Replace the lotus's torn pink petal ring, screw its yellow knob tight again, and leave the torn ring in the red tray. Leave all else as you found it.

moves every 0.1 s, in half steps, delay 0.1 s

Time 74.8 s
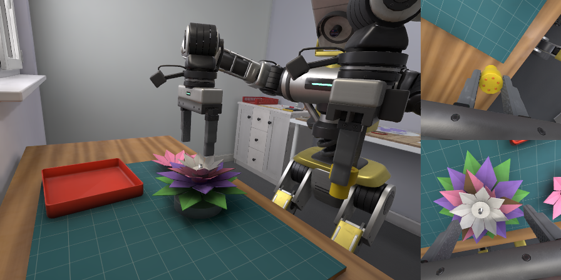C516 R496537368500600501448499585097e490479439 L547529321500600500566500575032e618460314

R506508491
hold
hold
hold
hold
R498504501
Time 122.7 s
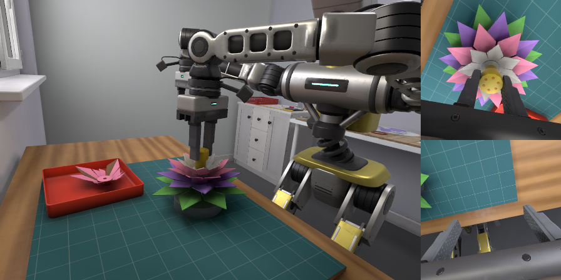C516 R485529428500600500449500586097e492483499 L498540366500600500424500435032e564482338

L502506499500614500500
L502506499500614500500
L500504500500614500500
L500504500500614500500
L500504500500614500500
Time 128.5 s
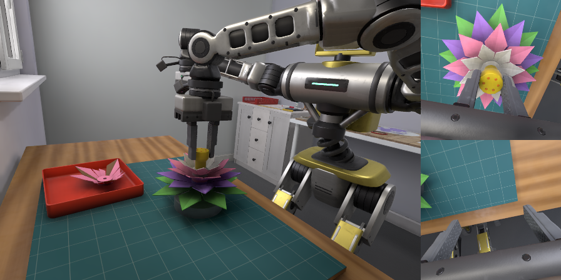C516 R485529428500600500449500586097e492483499 L498541366500600500596500528032e564473343

L500506500500610500500
L500506500500610500500
L500506500500610500500
L500506500500610500500
L500506500500610500500
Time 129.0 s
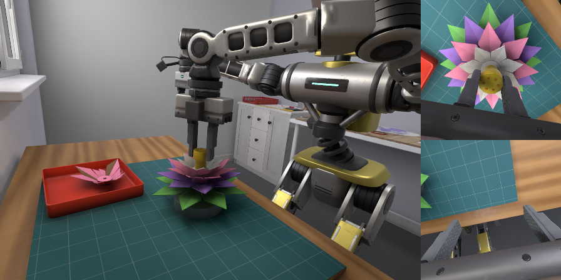C516 R485529428500600500449500586097e492483499 L498541366500600500576500435032e564477340

L500506500500610500500
L502506499500610500500
L502506499500610500500e501508494
L502506499500610500500
L502506499500610500500
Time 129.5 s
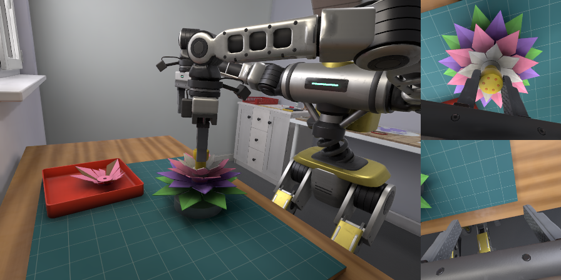C516 R485529428500600500449500586097e492483499 L498541367500600500487500401032e564480339

L502506499500610500500
L502506499500610500500
L502506499500610500500
L502506499500610500500
L502506499500610500500
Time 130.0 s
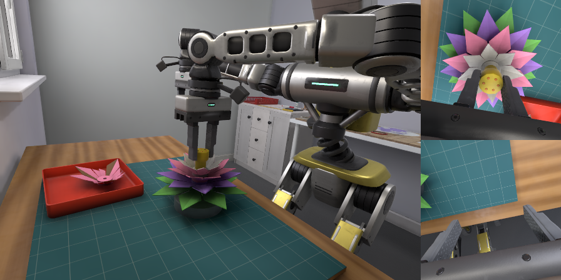C516 R485529428500600500449500586097e492483499 L498541367500600500410500457032e564483338

L502504499500610500500
L502504499500610500500
L502504499500610500500
L502504499500608500500
L500502500500608500500
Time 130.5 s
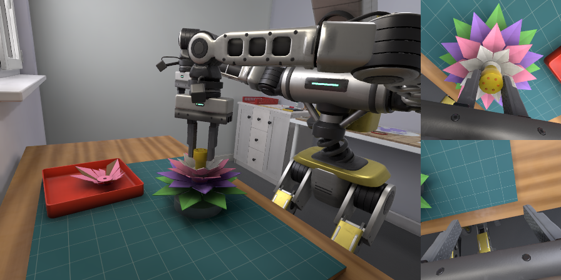C516 R485529428500600500449500586097e492483499 L498541367500600500410500544032e564485337

L500502500500610500500
L500502500500610500500
L500500500500610500500
L500500500500602500510
L500500500500564500509
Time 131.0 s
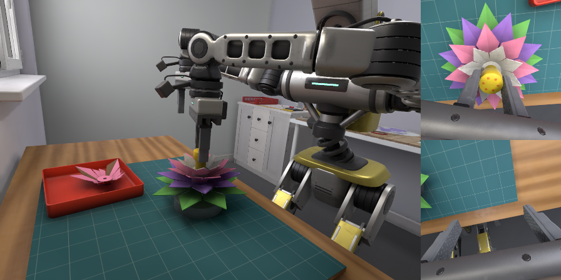C516 R485529428500600500449500586097e492483499 L498541367500600500498500600032e563488337

L500500500500524500500
hold
hold
hold
L500500500500454500500e501490502
L500500500500410500500
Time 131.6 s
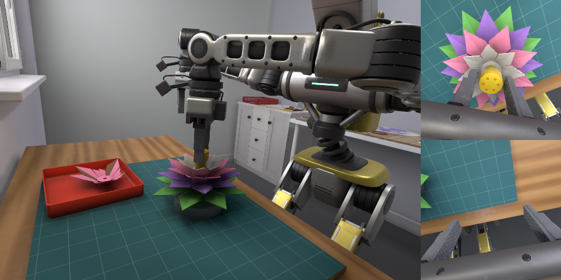C516 R485529428500600500449500586097e492483499 L498541367500600500514500599041e564487337

L500500500500390500500
L500500500500388500500
L500500500500388500500
L500500500500388500500
L500500500500388500500
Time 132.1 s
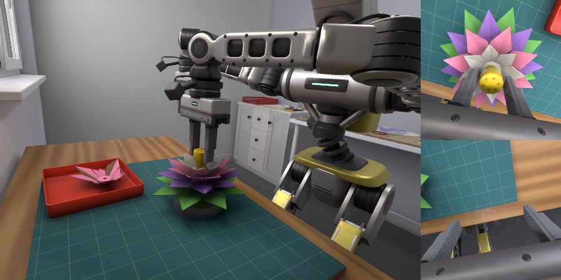C516 R485529428500600500449500586097e492483499 L498541366500600500424500565041e564485337

L500500500500388500500
L500500500500388500500
L500500500500388500500e502484503
L500500500500388500500
L500500500500390500500
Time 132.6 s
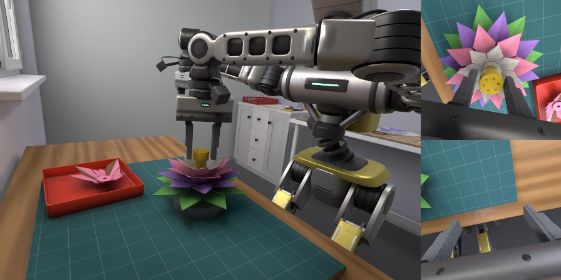C516 R485529428500600500449500586097e492483499 L498541366500600500405500469041e564482338

L500500500500390500500
L500500500500388500500
L500500500500388500500
L500500500500388500500
L500500500500388500500
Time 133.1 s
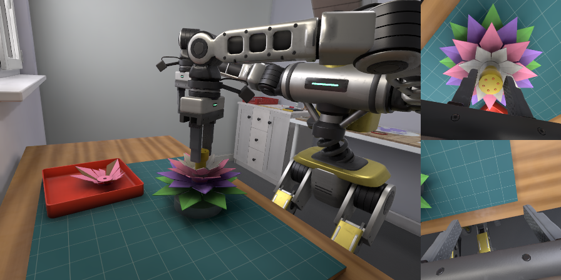C516 R485529428500600500449500586097e492483499 L498541366500600500477500403041e564480339

L501500502500388500500
L500500500500388500500e502480509
L500500500500388500500
L500498500500388500500
L500500500500390500500
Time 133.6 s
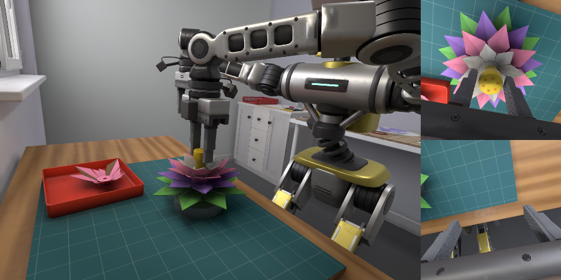C516 R485529428500600500449500586097e492483499 L498541366500600500571500430041e564476341

L500500500500390500500
L500500500500388500500
L500500500500388500500
L500500500500388500500
L500500500500388500500
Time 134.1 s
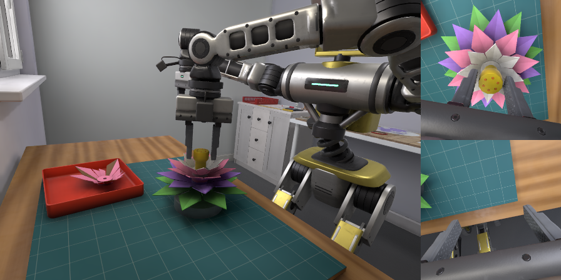C516 R485529428500600500449500586097e492483499 L498541366500600500597500524041e565472343

L500500500500396500500
L500498500500434500500
L500500500
L500500500500496500500
L500500500500500500460
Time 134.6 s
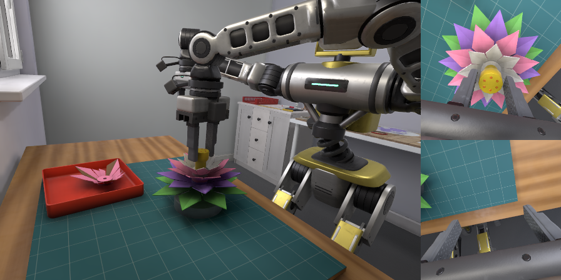C516 R485529428500600500449500586097e492483499 L498541366500600500567500574041e565470344

hold
hold
hold
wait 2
L500504500500516500500
L500506500500538500500
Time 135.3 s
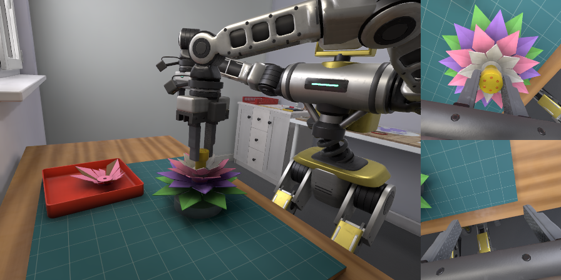C516 R485529428500600500449500586097e492483499 L498541366500600500570500572032e565470344

L500506500500568500500
L500506500500594500500
L500506500500606500500
L500506500500610500500
L500506500500610500500
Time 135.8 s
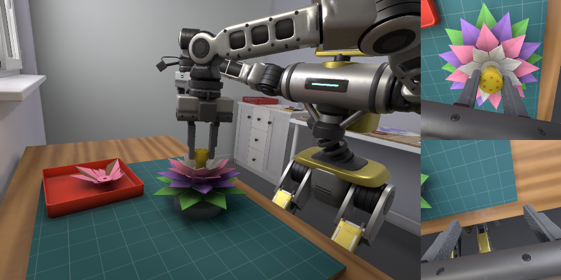C516 R485529428500600500449500586097e492483499 L498541366500600500600500499032e564474342

L501506502500610500500
L501506502500610500500
L501506502500610500500e498514494
L500506500500610500500
L500506500500612500500
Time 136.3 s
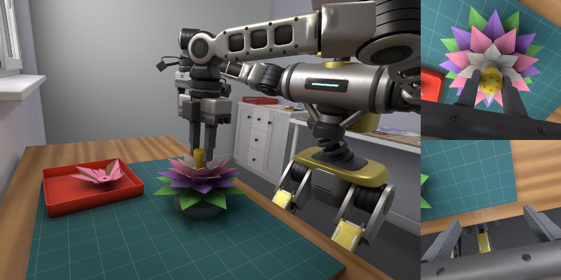C516 R485529428500600500449500586097e492483499 L498541366500600500554500416032e564478340

L502506499500612500500
L502506499500610500500
L502506499500610500500
L502506499500610500500
L502506499500610500500
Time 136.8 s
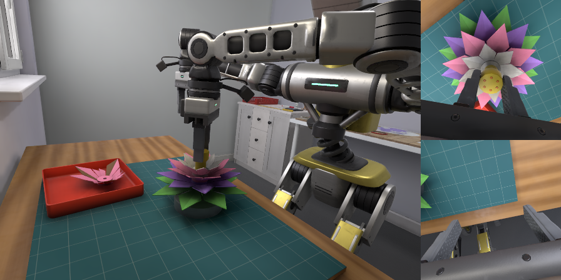C516 R485529428500600500449500586097e492483499 L498541367500600500458500409032e564481339

L502506499500610500500e500506497
L502506499500610500500
L502506499500610500500
L502506499500610500500
L502506499500610500500
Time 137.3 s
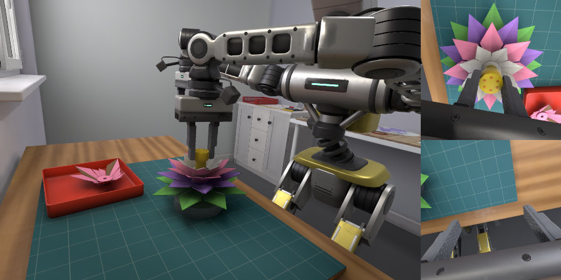C516 R485529428500600500449500586097e492483499 L498541367500600500401500485032e564483338

L502506499500610500500
L502504499500610500500
L500504497500610500500
L499504498501610502500
L499504498501610502500
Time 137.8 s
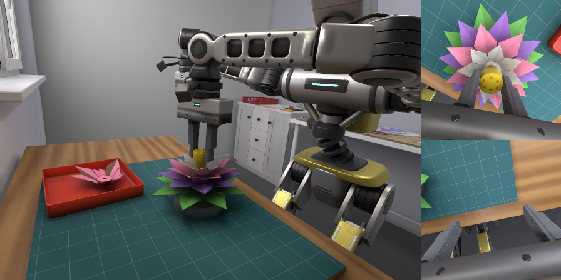C516 R485529428500600500449500586097e492483499 L498541367500600500434500575032e563486337

L500502500501612502500
L500502500501610502500
L500502500500602500510
L500502500500566500509
hold
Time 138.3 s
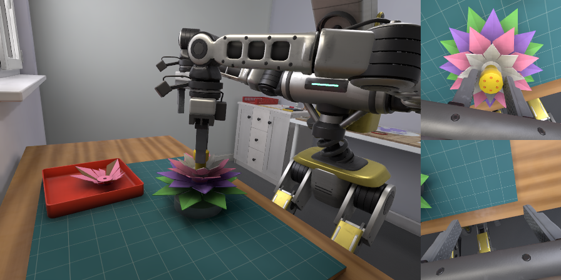C516 R485529428500600500449500586097e492483499 L498541367500600499515500599041e563488337

hold
hold
hold
L500500500500454500500
L500500500500410500500e503488500
L499498498500390500500
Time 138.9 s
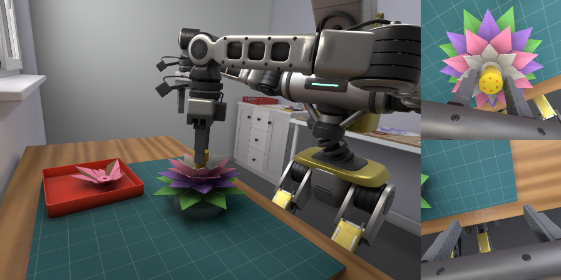C516 R485529428500600500449500586097e492483499 L498542367500600500495500600041e564487337

L500498500500388500500
L500500500500388500500
L500502500500388500500
L500500500500388500500
L500500500500388500500
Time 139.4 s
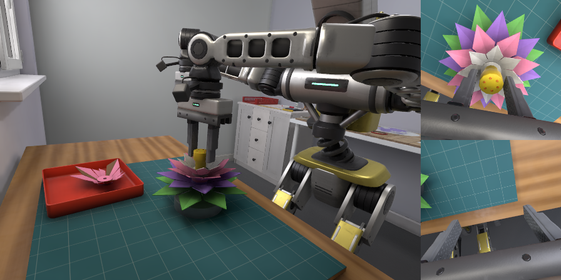C516 R485529428500600500449500586097e492483499 L498541366500600500412500548041e564485337

L500500500500388500500
L500500500500388500500
L500500500500390500500e502484503
L500500500500390500500
L500500500500388500500
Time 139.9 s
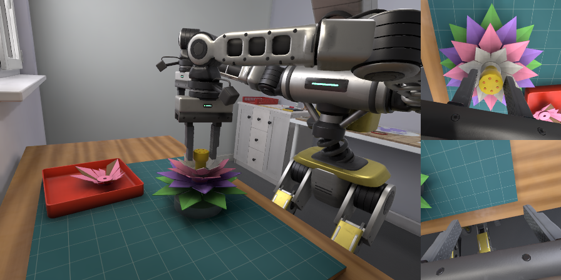C516 R485529428500600500449500586097e492483499 L498541366500600500413500451041e564482338

L500500500500388500500
L500500500500388500500
L500500500500388500500
L500500500500388500500
L501500502500388500500
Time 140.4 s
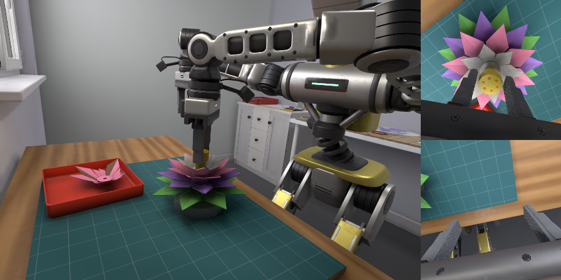C516 R485529428500600500449500586097e492483499 L498541366500600500497500400041e564480339

L501500502500388500500
L500500500500388500500e502480509
L500500500500388500500
L500498500500388500500
L500500500500390500500
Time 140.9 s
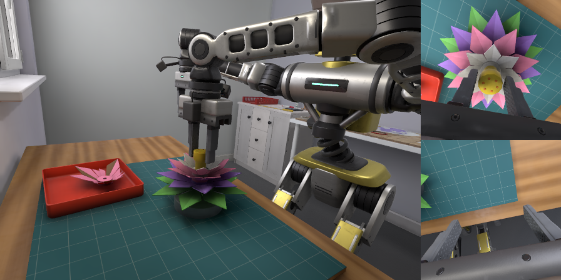C516 R485529428500600500449500586097e492483499 L498541367500600500584500446041e564475341

L499500498500390500500
L500500500500388500500
L500500500502388499500
L500500500502388499500
L499500498500396500500
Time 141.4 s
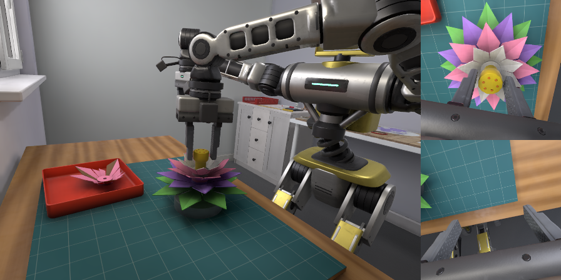C516 R485529428500600500449500586097e492483499 L498541366500600500590500543041e565472343

L500498500500434500500
L501500502500474500500
hold
L500500500500502500460
L500500500500502500500
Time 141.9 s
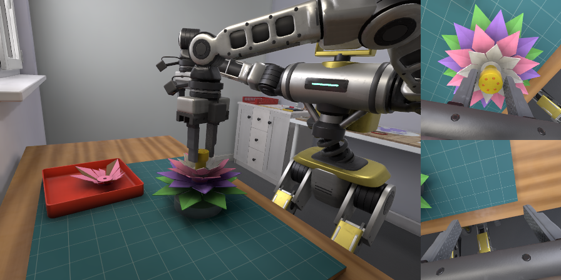C516 R485529428500600500449500586097e492483499 L498541367500600500566500575041e565470344

hold
L500500500
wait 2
L500506500500516500500
L500510500500538500500
L500510500500570500500
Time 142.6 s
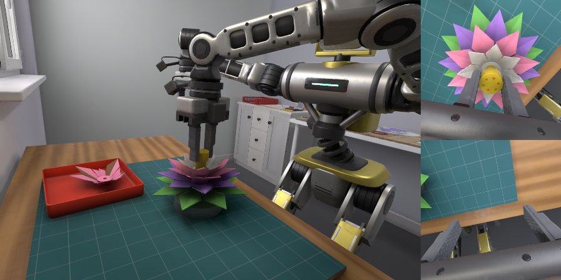C516 R485529428500600500449500586097e492483499 L498541366500600500572500569032e565471344

L500510500500596500500
L500510500500608500500
L500510500500612500500
L500510500500612500500
L500510500500612500500
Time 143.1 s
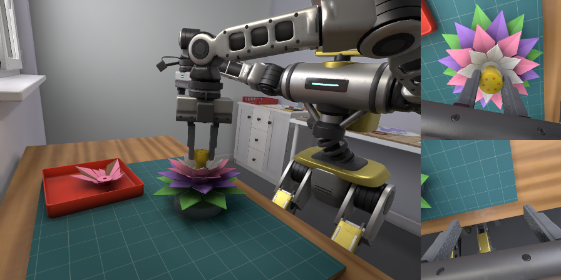C516 R485529428500600500449500586097e492483499 L498541366500600500599500488032e564475341

L500510500500612500500
L500510500500612500500
L500510500500612500500e501512494
L500510500500612500500e501512494
L500510500500614500500e501512494
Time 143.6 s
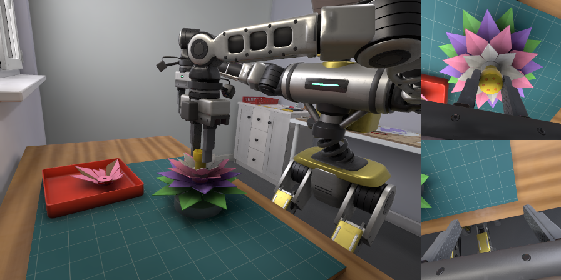C516 R485529428500600500449500586097e492483499 L498541367500600500543500410032e564479340

L500510500500614500500
L502512499500612500500
L502512499500612500500
L502512499500612500500
L502514499500612500500
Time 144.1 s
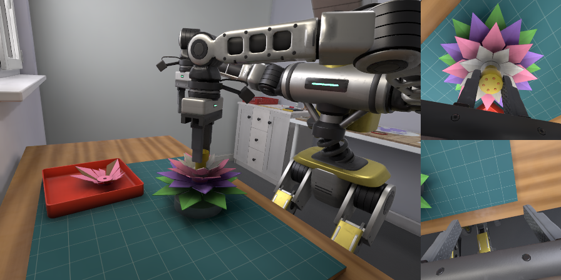C516 R485529428500600500449500586097e492483499 L498541367500600500446500416032e564482338

L502514499500612500500
L502514499500614500500
L502516499499614498500
L500514500499614498500
L500514500500614500500
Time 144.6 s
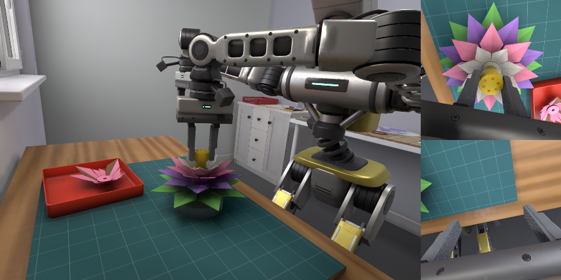C516 R485529428500600500449500586097e492483499 L498542367500600500400500501033e564485337

L500514500500612500500
L500514497500596500500
L500512497500576500500
L500512497500544500500
L500510500499518498500
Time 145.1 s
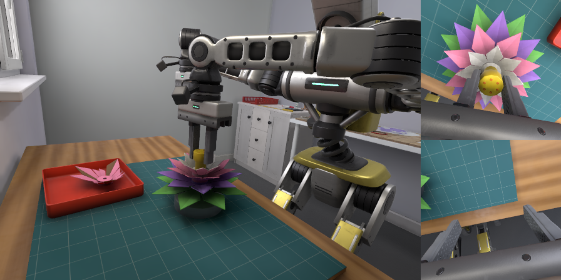C516 R485529428500600500449500586097e492483499 L498543367499600500432500574032e564487337

L500510500
hold
L500508500
L500502500
L500494500500502500522
hold
L502494499
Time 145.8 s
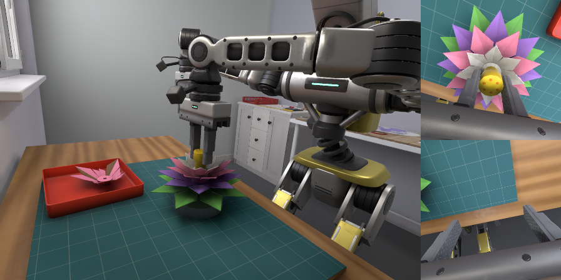C516 R485529428500600500449500586097e492483499 L498542367499600500435500576054e564486337

hold
L500498500
L500492500
L500482500
L509468496
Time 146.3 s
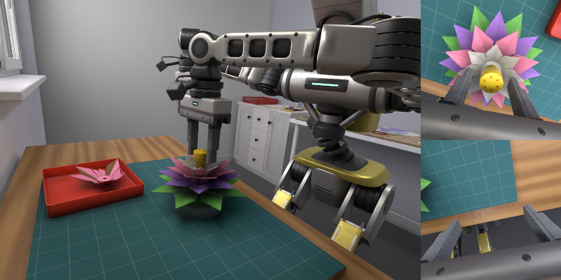C516 R485529428500600500449500586097e492483499 L498540366500600500435500576054e564485337

L520458490
L542456476e535470464
L564458462e556466445
L581464452
L589470448
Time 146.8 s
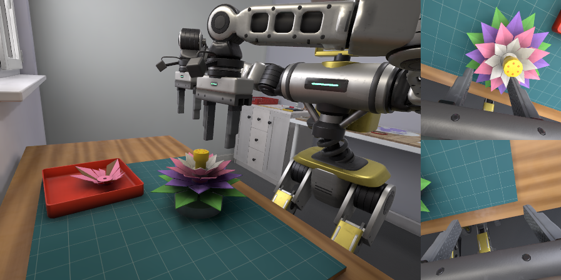C516 R485529428500600500449500586097e492483499 L511529359499600500435500576054e575478326

L588474451
L581476454
L564482465
L545488474
L523494488
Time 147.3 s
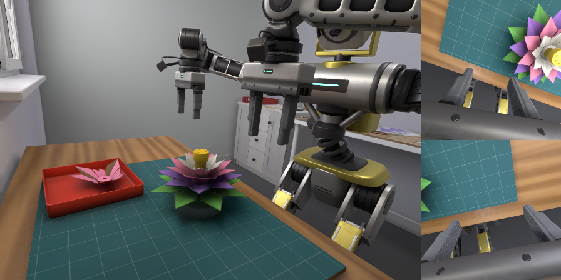C516 R485529428500600500449500586097e492483499 L529523348499600500435500576054e593477314

hold
L500500500
hold
hold
L500500500
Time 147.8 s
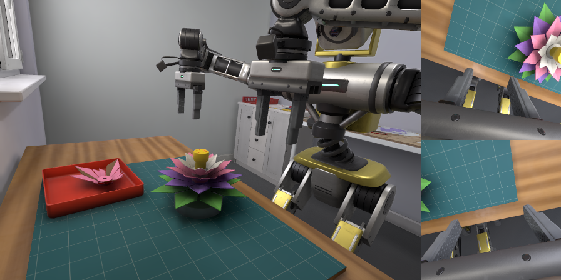C516 R485529428500600500449500586097e492483499 L530523348500600500435500576054e593476314

hold
hold
hold
hold
hold
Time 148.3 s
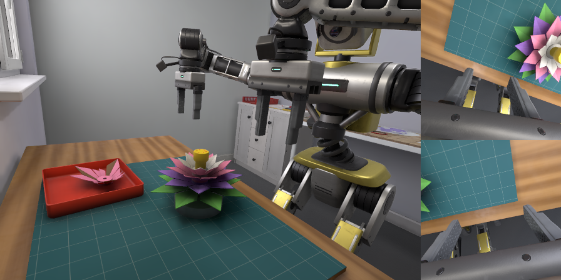C516 R485529428500600500449500586097e492483499 L530523348500600500435500576054e593476314

done
